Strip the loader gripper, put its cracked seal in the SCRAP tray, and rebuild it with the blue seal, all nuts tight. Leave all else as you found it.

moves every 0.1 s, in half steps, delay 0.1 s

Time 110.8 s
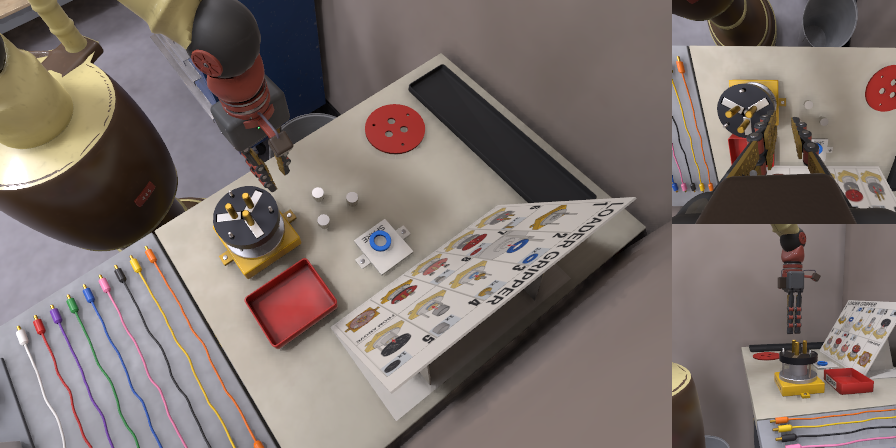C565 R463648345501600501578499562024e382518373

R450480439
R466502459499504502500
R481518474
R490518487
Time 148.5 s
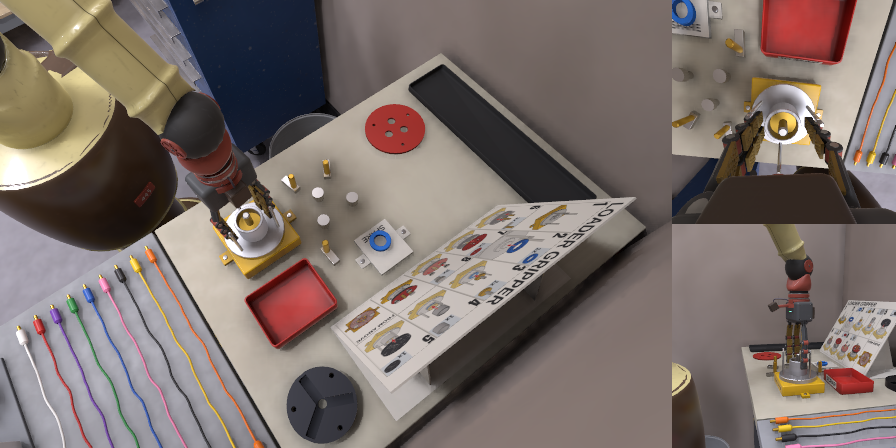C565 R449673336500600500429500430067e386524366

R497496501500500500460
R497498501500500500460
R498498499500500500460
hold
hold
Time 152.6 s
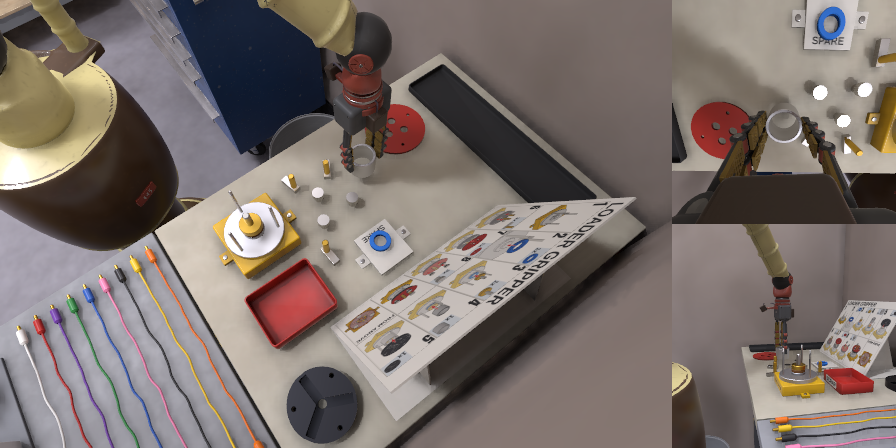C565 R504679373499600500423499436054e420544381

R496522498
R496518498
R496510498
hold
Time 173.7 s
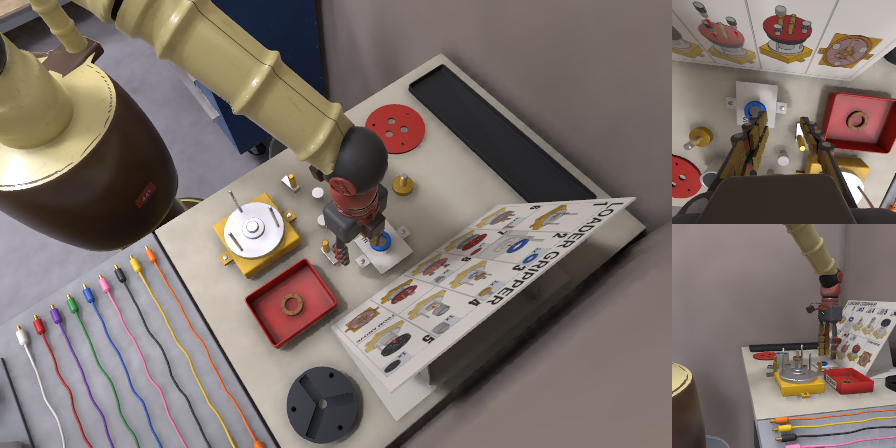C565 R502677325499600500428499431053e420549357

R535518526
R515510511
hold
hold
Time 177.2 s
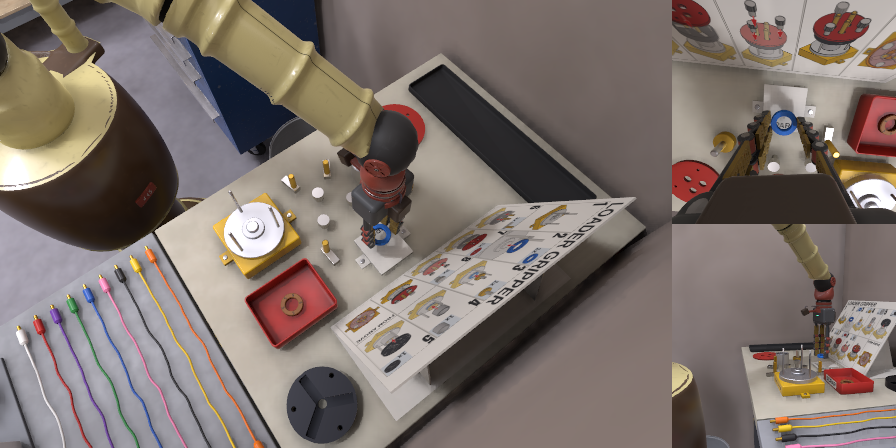C565 R510677332501600500428501431040e423552360

R420426503
R403444504501498503500
R391456505
R387464505
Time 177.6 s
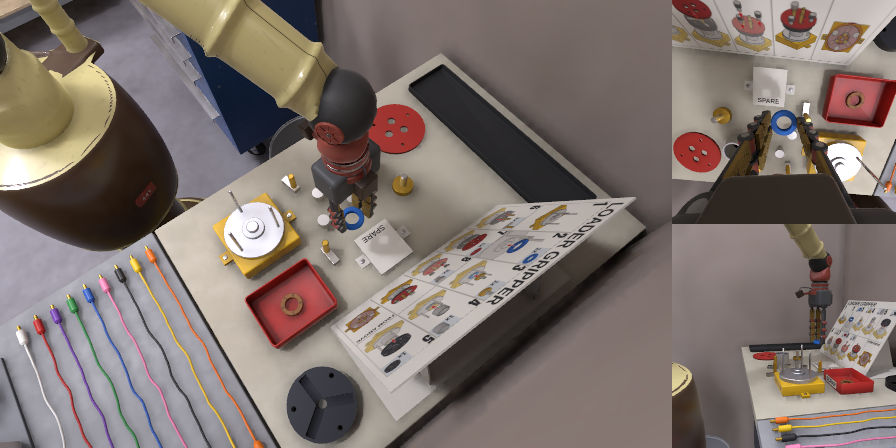C565 R495662333501600500428501431040e409536363

R384466506
R385466505
R384466506
R391470505
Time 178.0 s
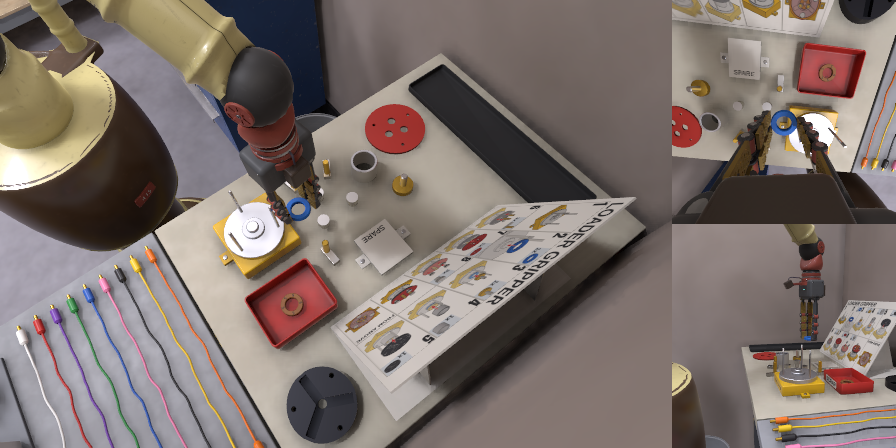C565 R472655334501600500428501430040e391524367

R400480505498498504500
R425498502
R450518500
R474546500501500503500
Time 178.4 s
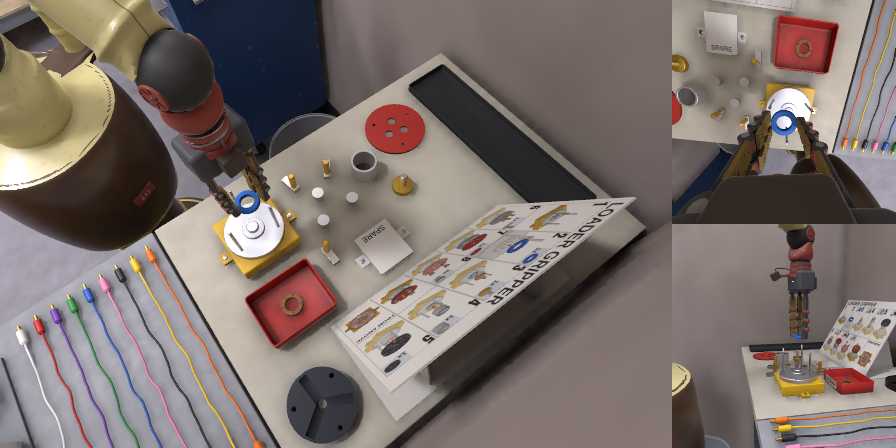C565 R452651336501600499429500430040e377517371

R491570500
R498582499
R498582499
R496562500
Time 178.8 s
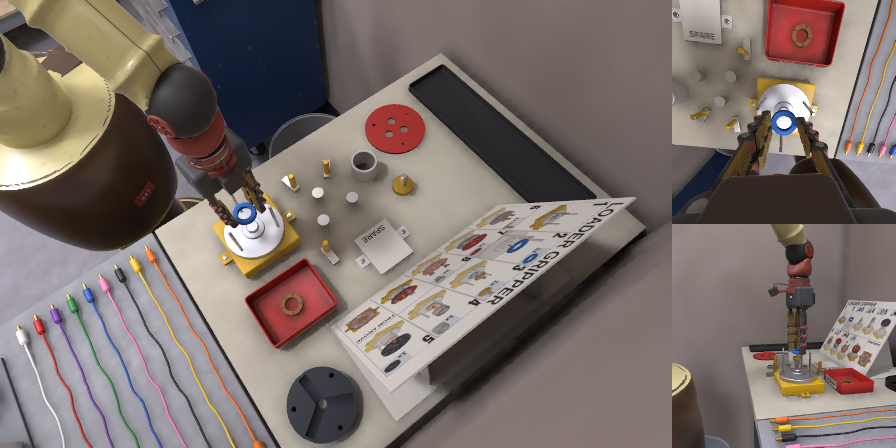C565 R449664336499600500429499430040e382521368

R496542500
R496524498
R496520498
R498512499
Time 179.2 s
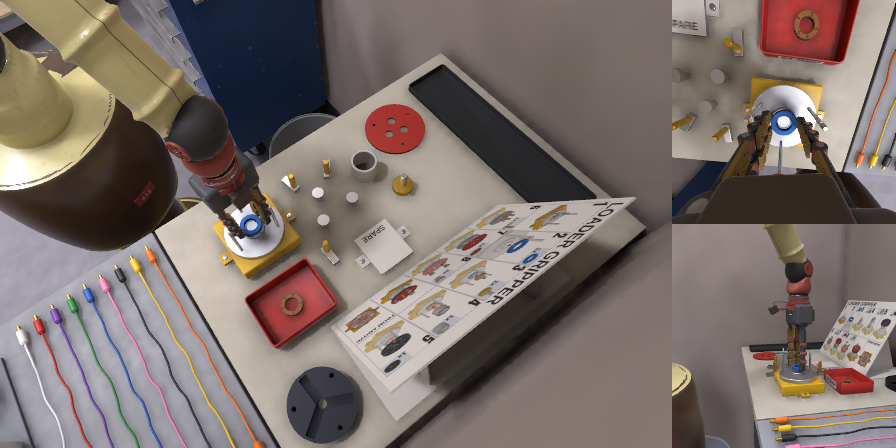C565 R449675336500600500429500430040e388526365

hold
hold
R496500498500500500512
hold
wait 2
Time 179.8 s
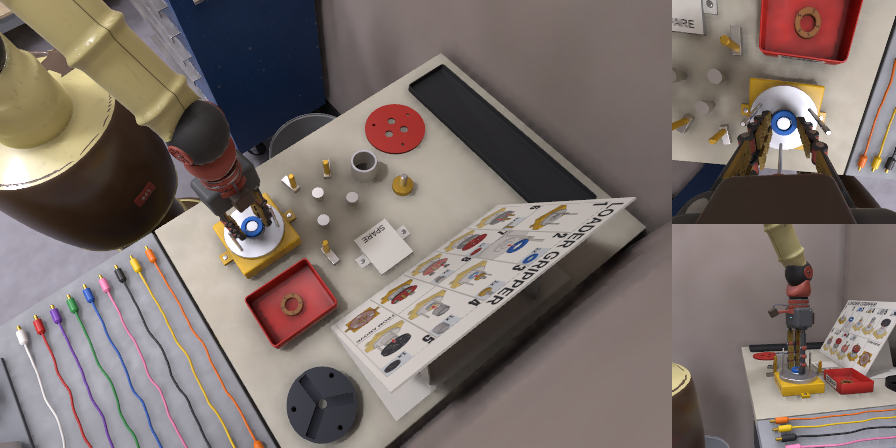C565 R449677336500600500429500430040e389526365

hold
R498496499
hold
hold
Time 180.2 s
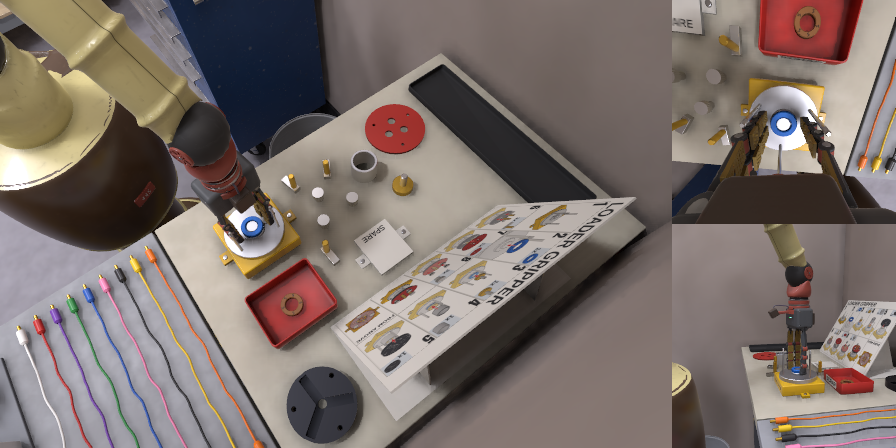C565 R449677336500600500429500430053e389527365

hold
hold
R498468499
R498436499
R496406498
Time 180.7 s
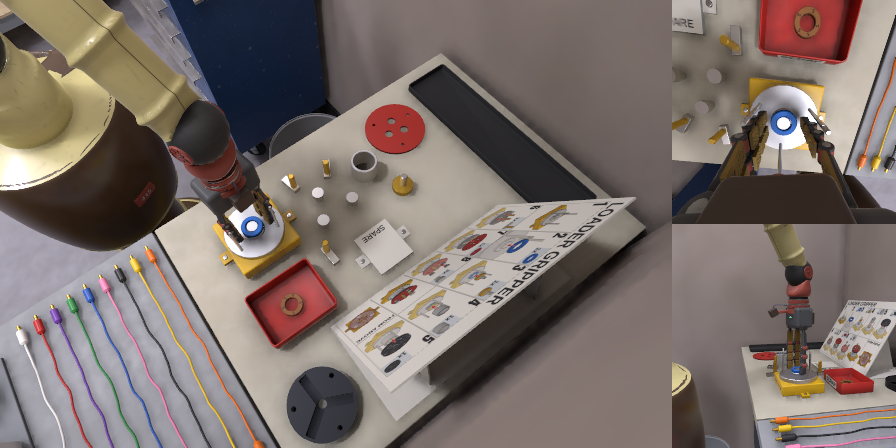C565 R449675336500600500429499430053e388526365

R496398500500500500473
R500410500
R509434504
R530462511502502501500
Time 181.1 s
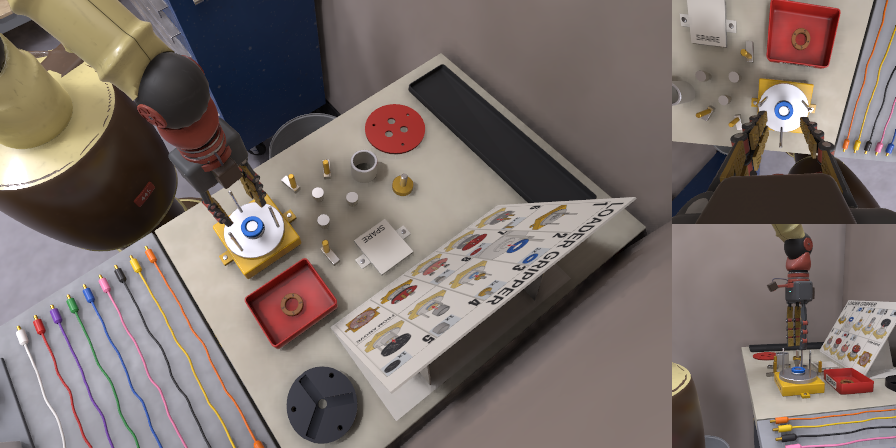C565 R449656336501600499429500430053e378518370

R555482519
R579502530502504501500
R595512537500504500500
R603516540501504498500
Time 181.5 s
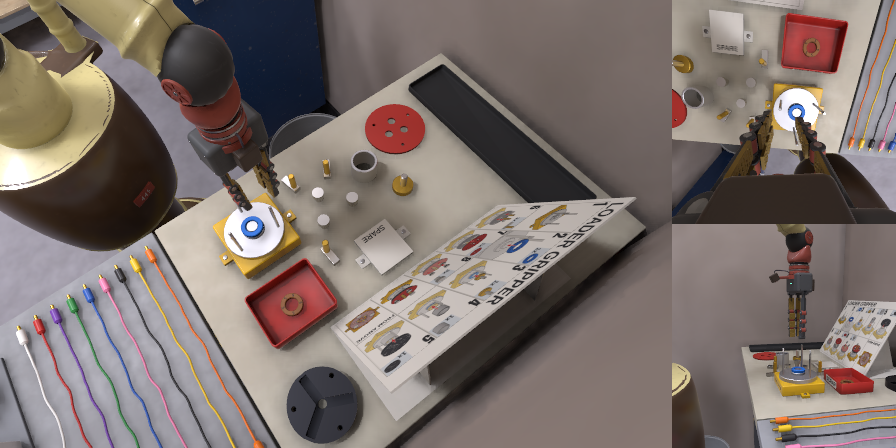C565 R460652340500600500428500431032e383519371

R603518540501504498500
R601518539501504498500
R603518540501504498500
R603520540502504496500
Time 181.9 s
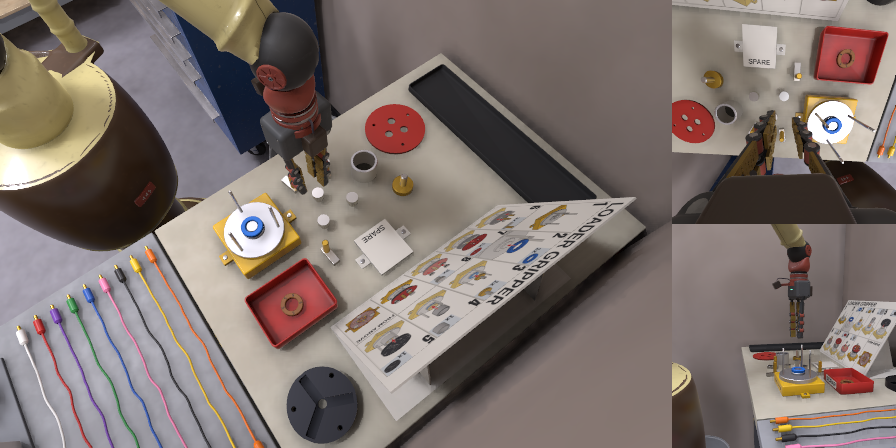C565 R482656348499600500426499433026e399527372

R603520538500504496500
R603520538500504496500
R603522538501504498500
R595530537501504498500
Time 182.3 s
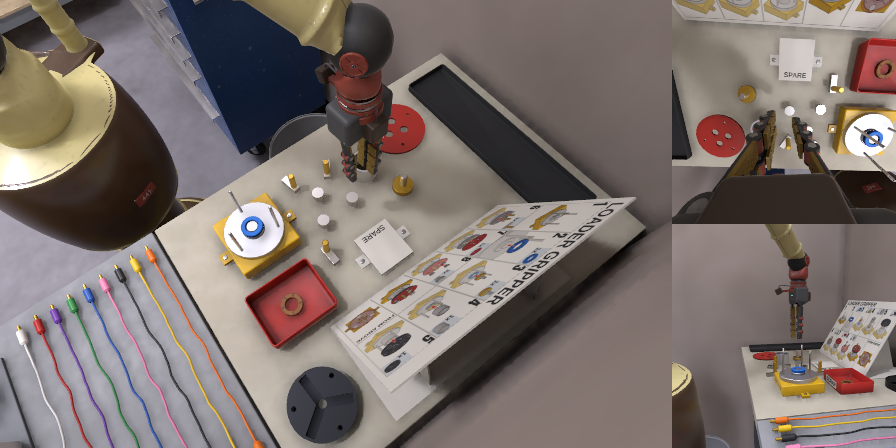C565 R504661356499600500424499435026e415539374

R584538532502504496500
R556542522500504496500
R530540511
R510522502
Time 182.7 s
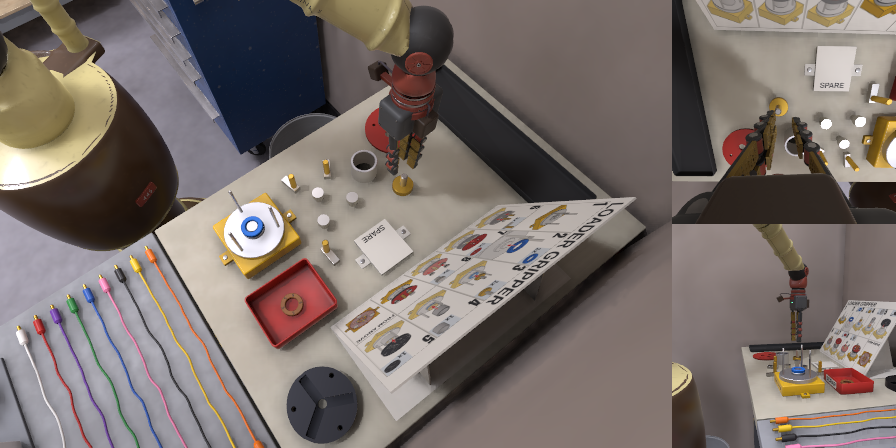C565 R522670363499600500422499437026e429553376

hold
hold
hold
R498518499
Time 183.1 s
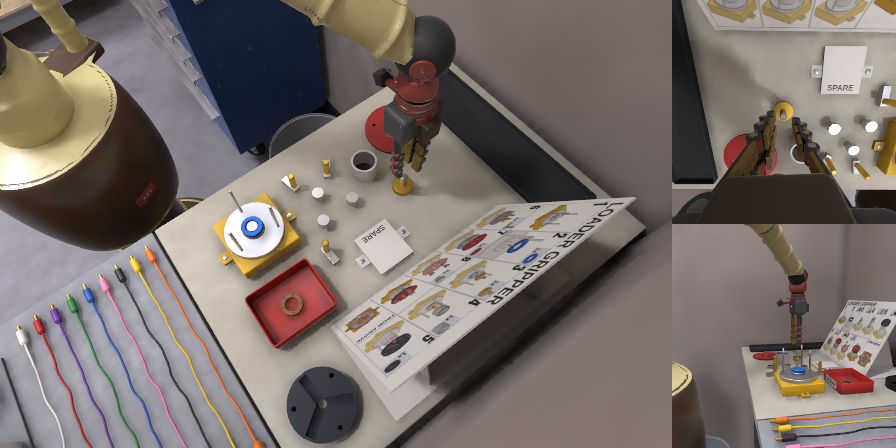C565 R524673363500600500422500437026e430555376

R501538498
R499542497
R499530497
R496520500
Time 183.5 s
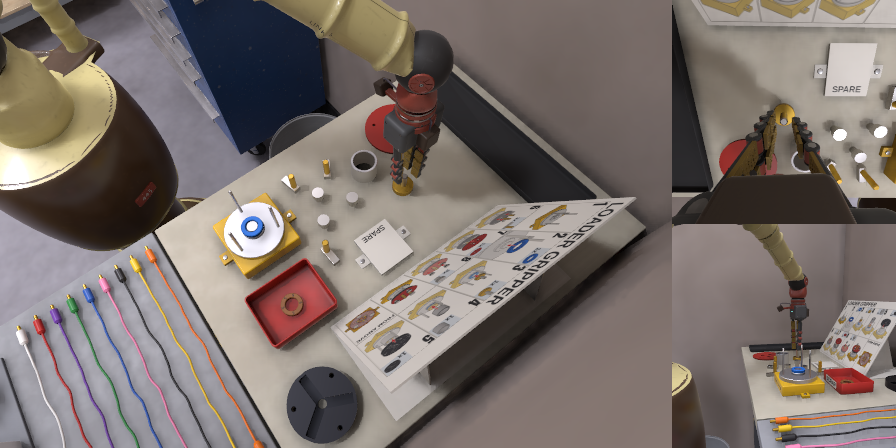C565 R524679363500600500422500437026e432559376

R494518499
R496510500
hold
R498496499
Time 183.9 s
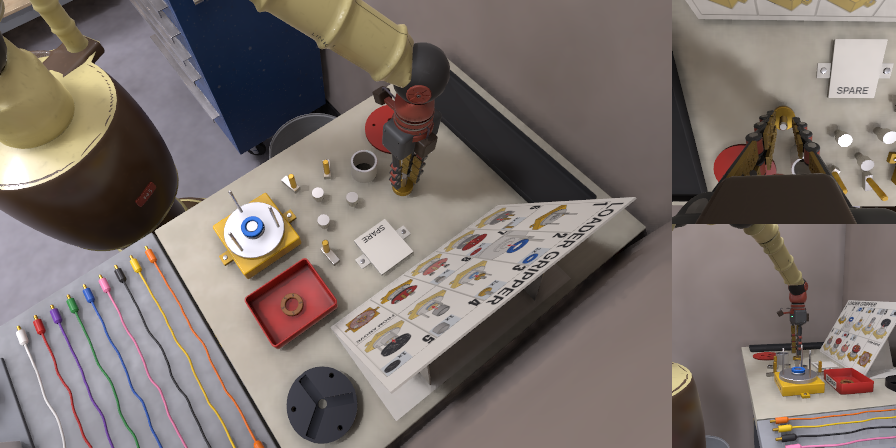C565 R524684363500600500422500437026e433561376

R498496499500500500474
hold
hold
hold
hold
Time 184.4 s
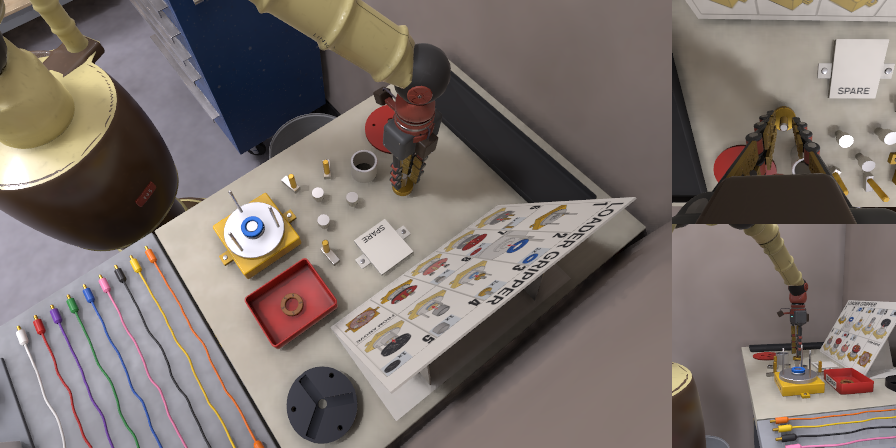C565 R524684363500600500422500437026e433561376

hold
hold
hold
hold
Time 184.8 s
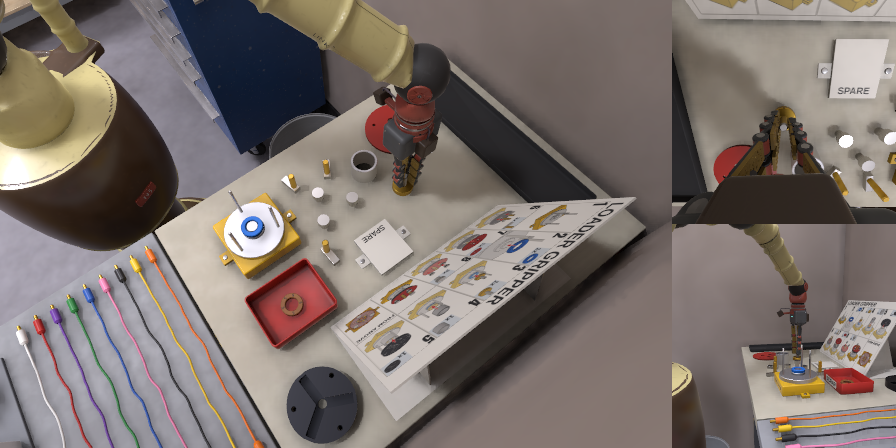C565 R524684363500600500422500437012e433561376

hold
hold
hold
hold
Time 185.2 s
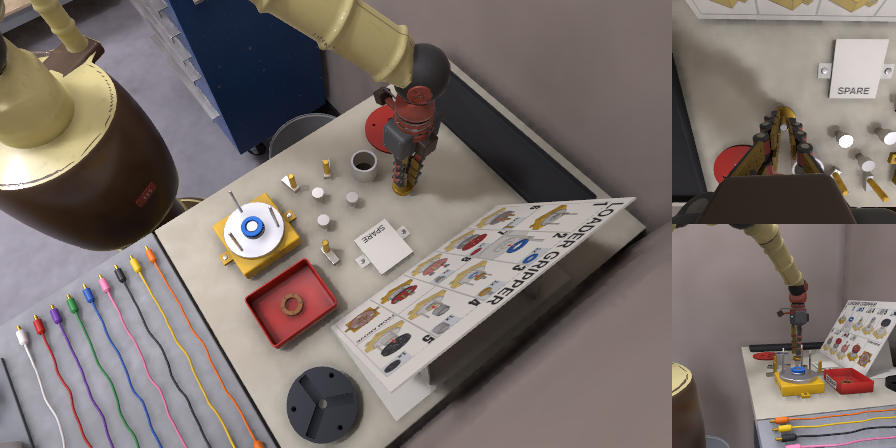C565 R524684363500600499422500437012e433561376

hold
R494476498
R488456497
R472444490
R451448483500498500500
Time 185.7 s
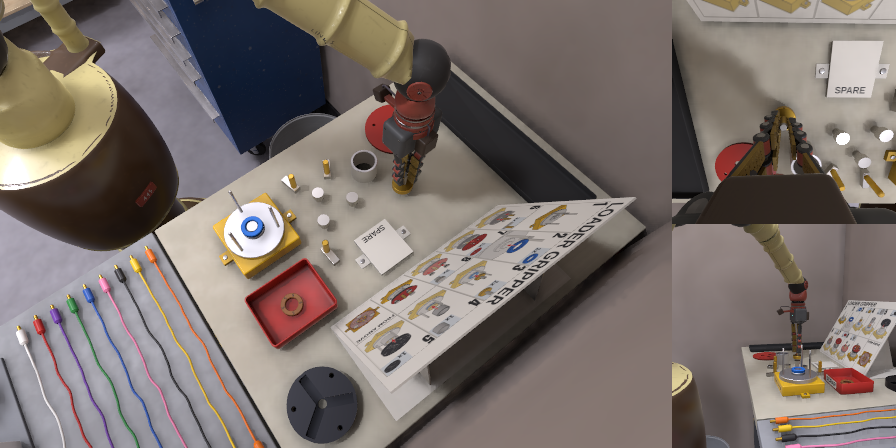C565 R524680363500600500422500437012e432558376

R429448472
R415444465502496501500
R407444464
R404444465499496502500
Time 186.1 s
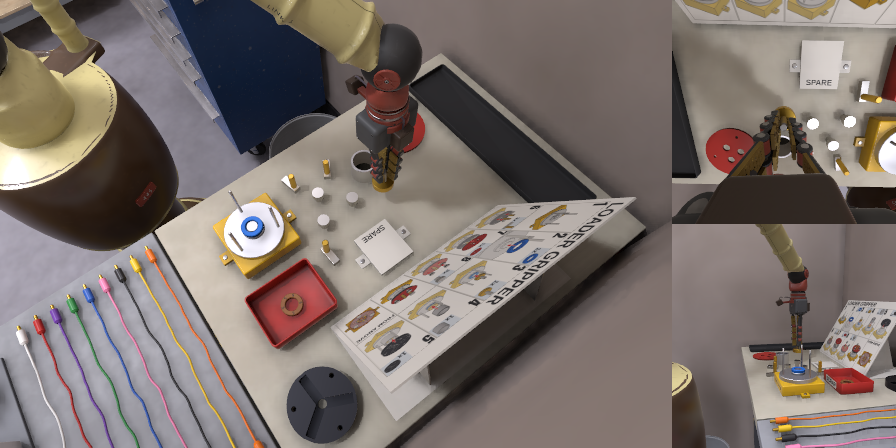C565 R511670358501600500423501436012e421545374

R406446466
R404446465501496503500
R405446463501496503500
R405446463499496502500
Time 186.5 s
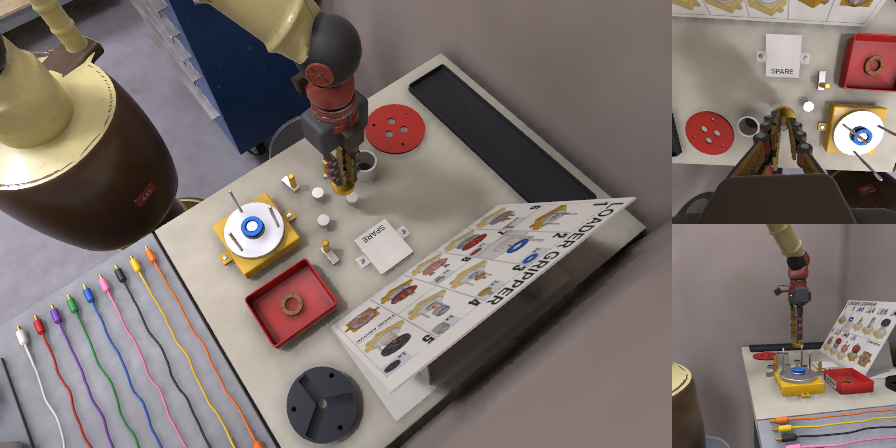C565 R491660351501600500425501434012e405531372

R404446465499496502500
R404446465
R405446463501496503500
R407448464
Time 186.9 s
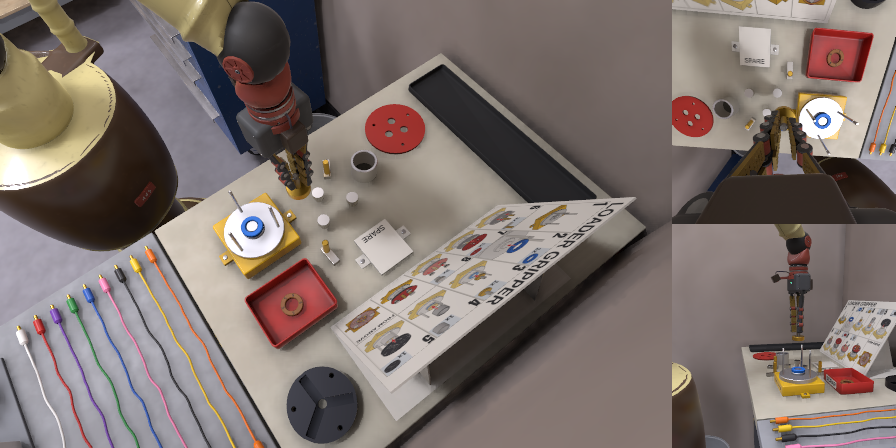C565 R471649344502600500427501432012e388520372

R414460467498496504500
R423478471
R442504477499498502500
R463528484
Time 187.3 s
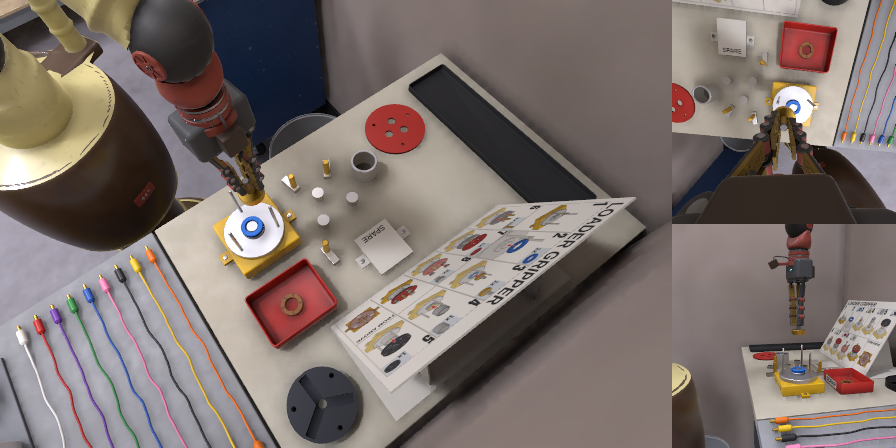C565 R454642338501600500428500430012e373514373

R482556492
R494576498
R498582499
R498574499
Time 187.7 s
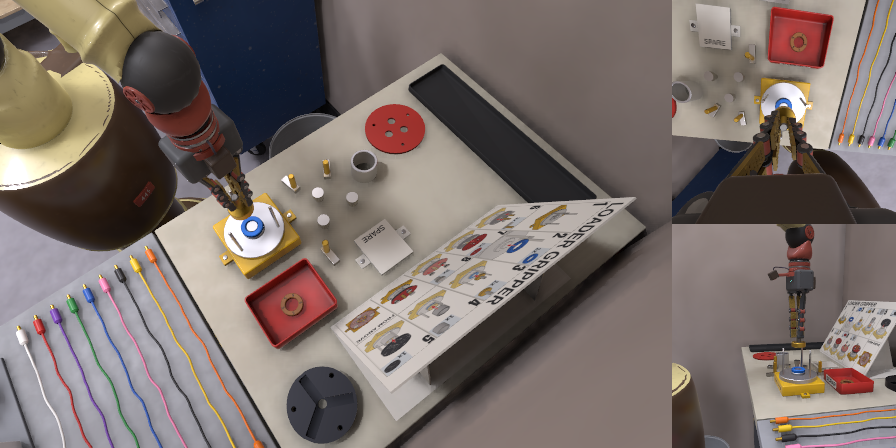C565 R449653336500600500429500430012e376517371

R496552500
R496532500
R496518500
R496516498
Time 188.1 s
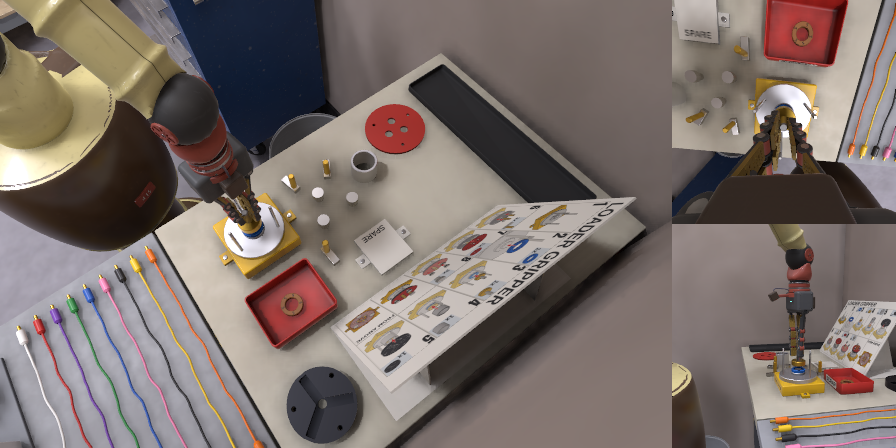C565 R449666336500600500429500430012e382521368

R498510499
hold
R498498499500498500500
hold
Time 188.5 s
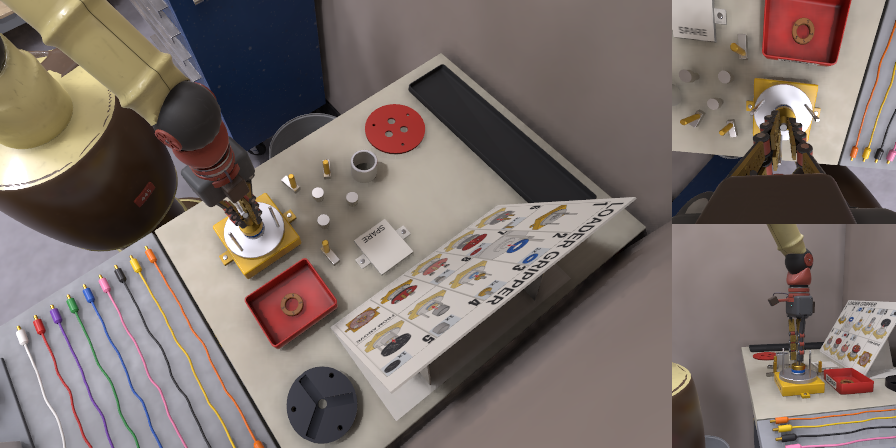C565 R449668336500600500429500430012e384522367

hold
R498498499500500500514
hold
hold
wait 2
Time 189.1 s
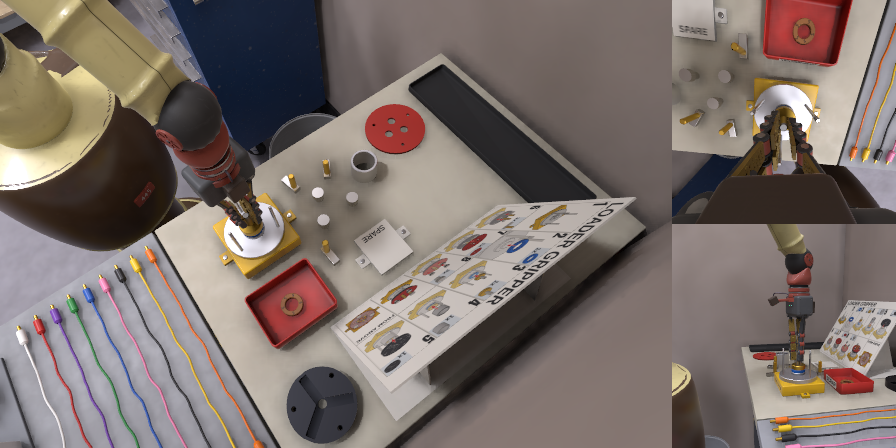C565 R449668336500600500429500429013e384523367

hold
hold
hold
hold
hold
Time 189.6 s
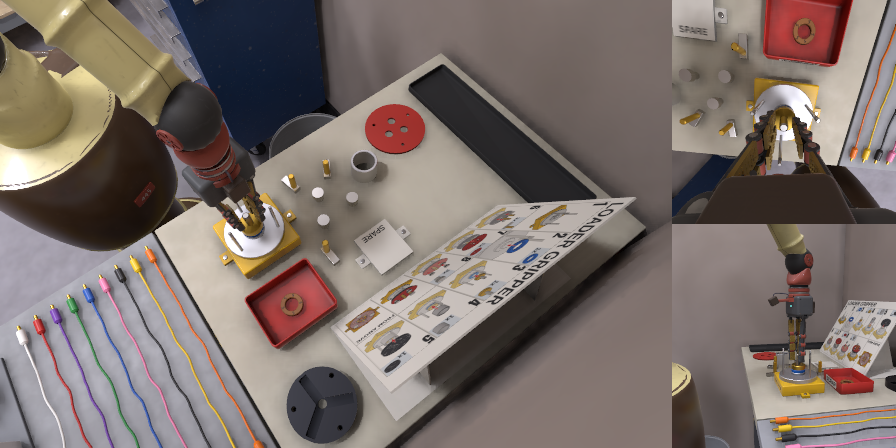C565 R449669336500600500429500429026e384523367

R496470498
R496444498
R496424498
R497428503
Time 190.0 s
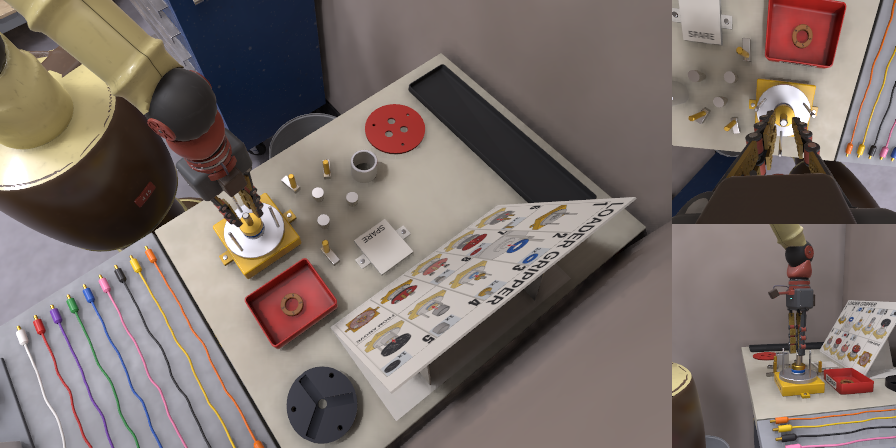C565 R449662336500600500429500429026e381520368

R508444508500502500500
R521466516502502501540
R544488530502502501540
R562502542500504500540
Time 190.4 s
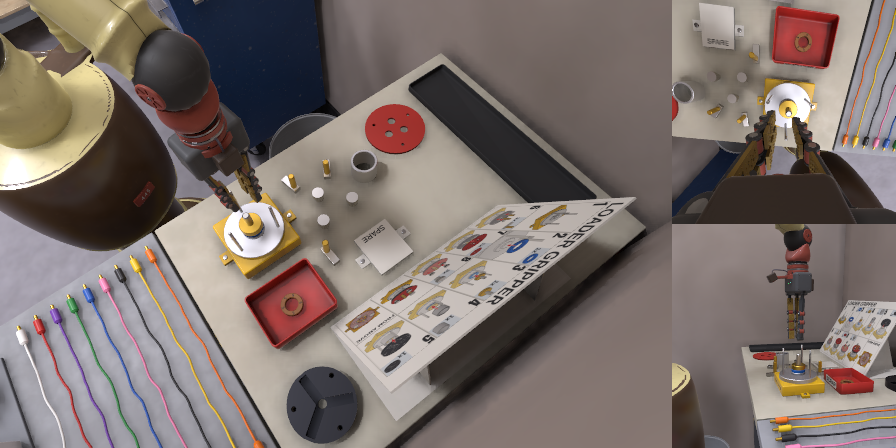C565 R452652338500600500429500430026e377517371

R575514554500504500540
R581518559500504500540
R583522560501504498539
R581522559501504498500
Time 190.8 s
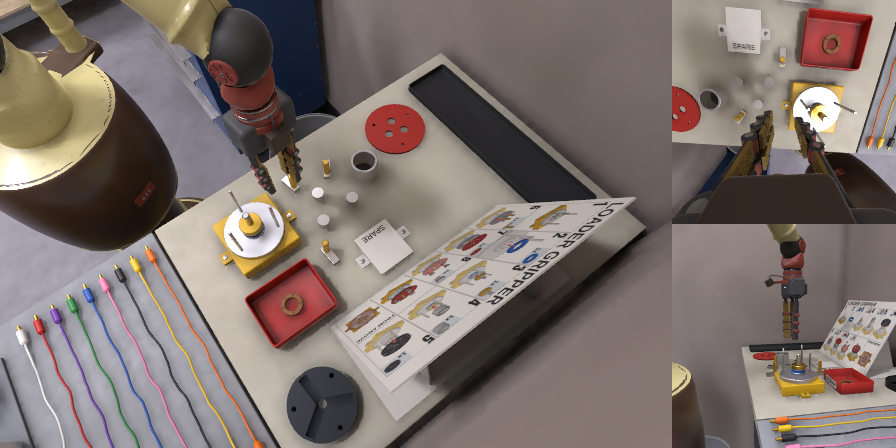C565 R469655349499600499427499432038e388521373

R581522559502504496500
R581522559502504496500
R582524557501506498500
R582526557501506498500
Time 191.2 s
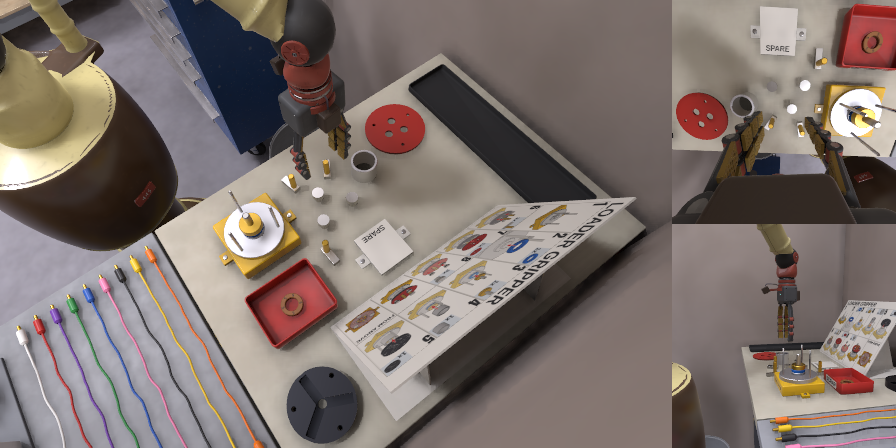C565 R486661361499600499424499435067e401528377

R575534552
R565542546502504496500
R543544532
R521538516
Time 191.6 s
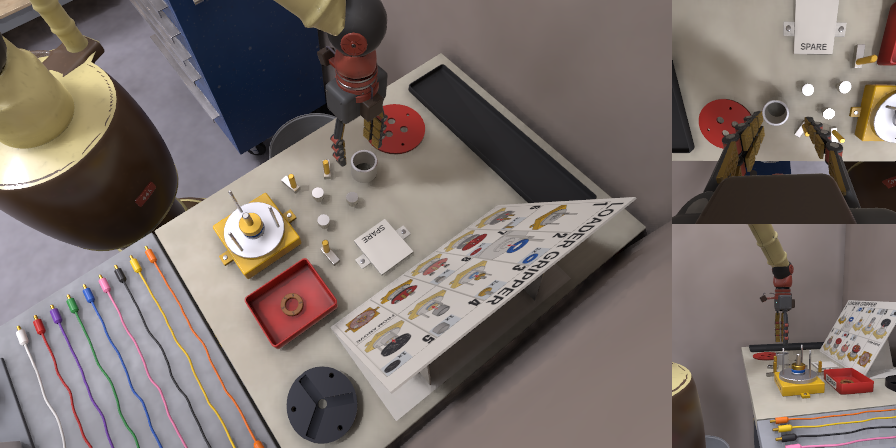C565 R502669372499600499422499437067e415538381

R505520504
R498504499
R498496499
hold
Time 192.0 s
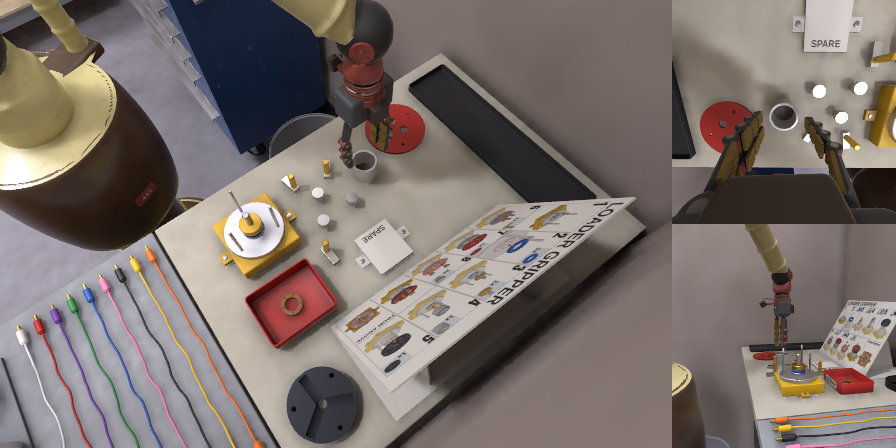C565 R504673373500600500422500437067e418542381

hold
R498496499
R496506498
R496524498
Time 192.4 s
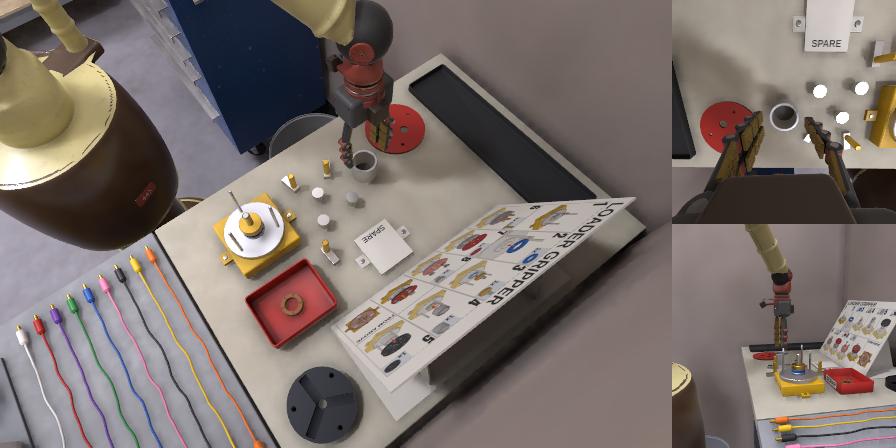C565 R504674373500600500422500437067e418542381

R496538498
R498534499
R496526498
R496520498
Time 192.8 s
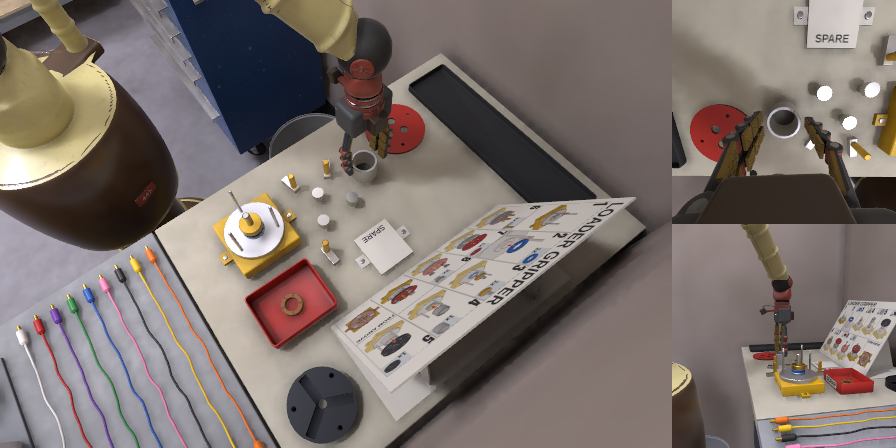C565 R504681373500600500422500437067e421546381

R496514498
hold
hold
R498496499500502500460
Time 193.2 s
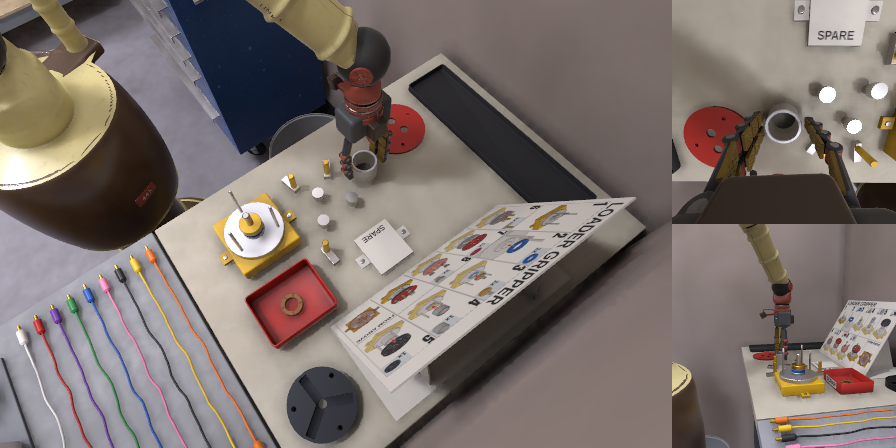C565 R504684373500600500422500437067e422548381

R498496499500502500460
R498496499500500500460
hold
R496496500500500500460
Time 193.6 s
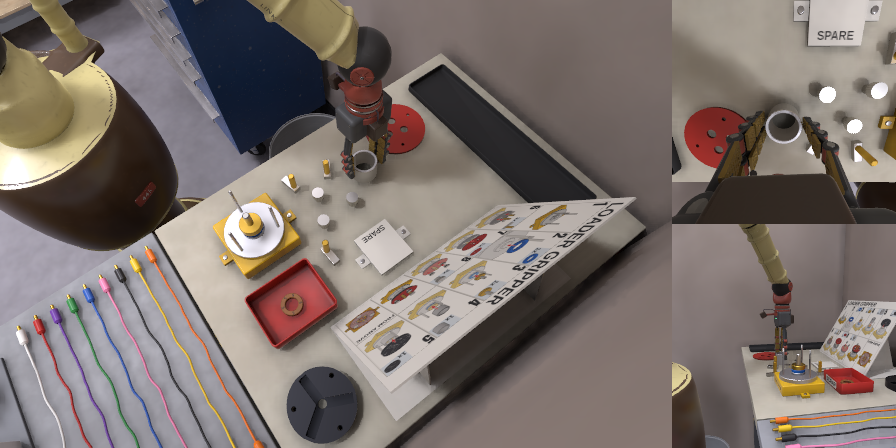C565 R504684373500600500422500438057e422548381

R496496500500500500490
R498496499500500500490
R498496499500500500490
hold
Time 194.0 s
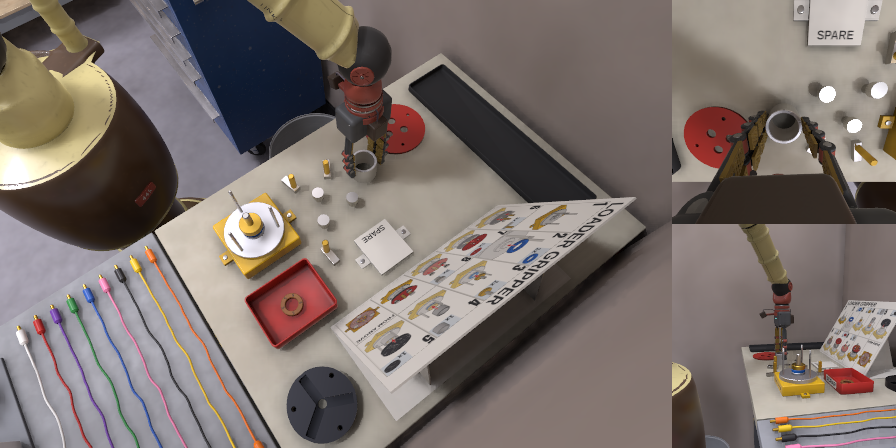C565 R504684373500600500422500438054e422548381

hold
hold
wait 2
R496466498
R493436497501498498500
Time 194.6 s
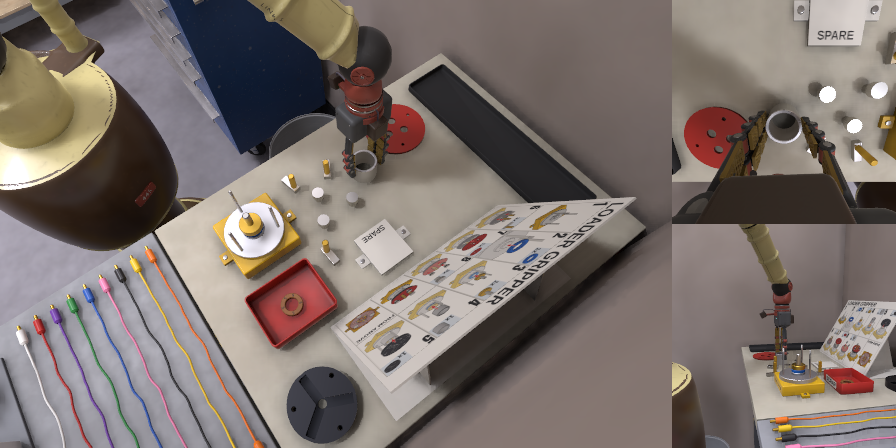C565 R504684373500600500422499438054e422548381

R485406489501496498500
R468400479
R450408465499496502500
R433424454499496502500
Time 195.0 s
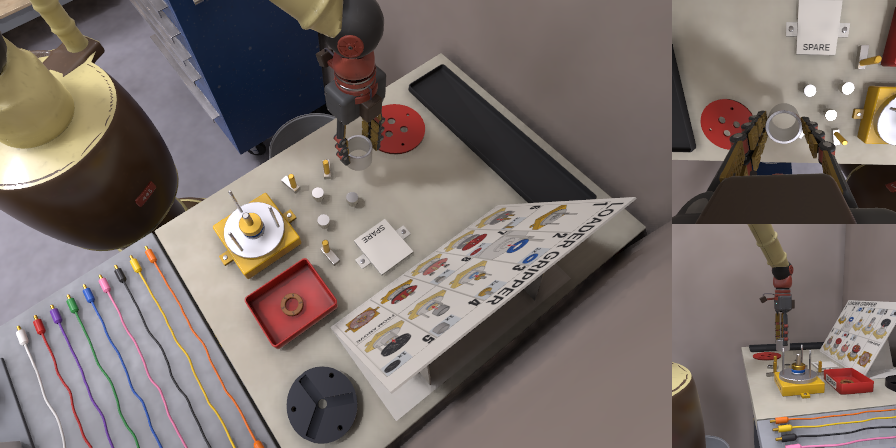C565 R500666371501600500423501436054e414538380

R420442443499496502500
R413452438501496503500
R408462436501496503500
R406462435499496502500
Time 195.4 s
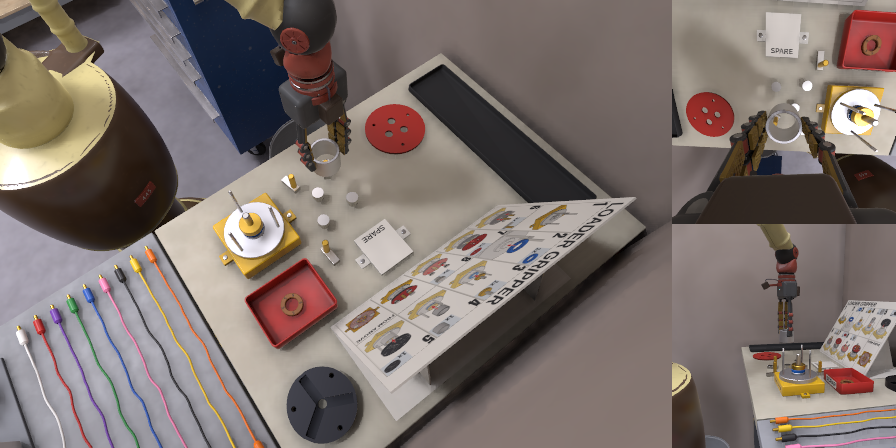C565 R483655359501600500425501434054e400527377

R404462434499496502500
R404462434499496502500
R406466435499496502500
R410472437499496502500
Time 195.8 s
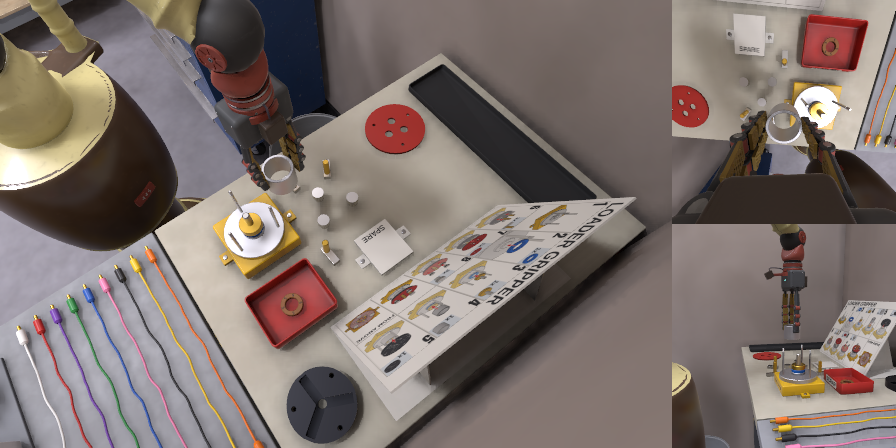C565 R464648346501600501427501432054e384519374

R423482447498496504500
R440498459
R463522475
R483546488
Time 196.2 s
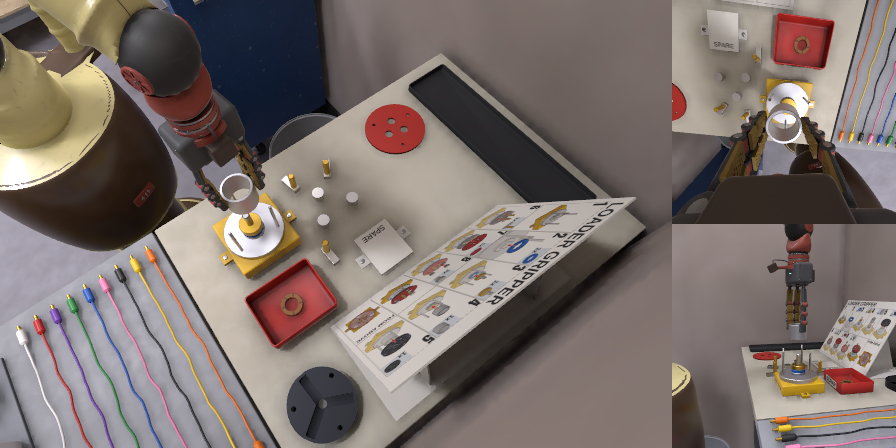C565 R450646336500600500429500430054e373515373

R495566496
R498574499
R497560501499498497500
R496538500
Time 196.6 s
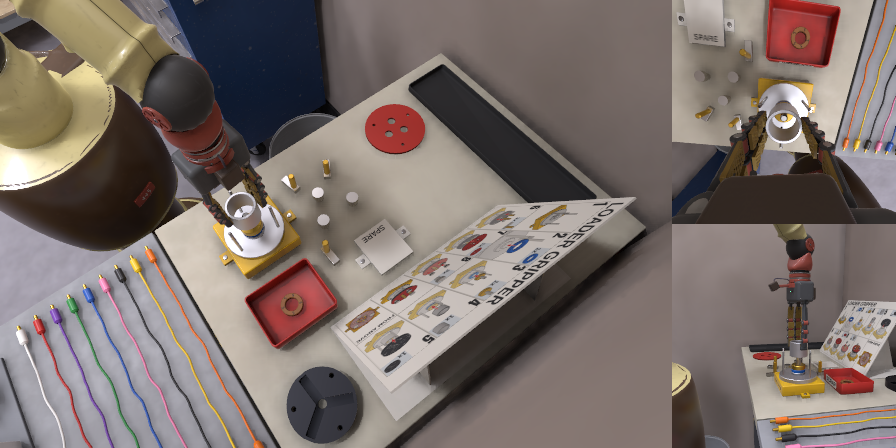C565 R449660336499600500429499430054e379519369

R496524500
R496520498
hold
R498502499
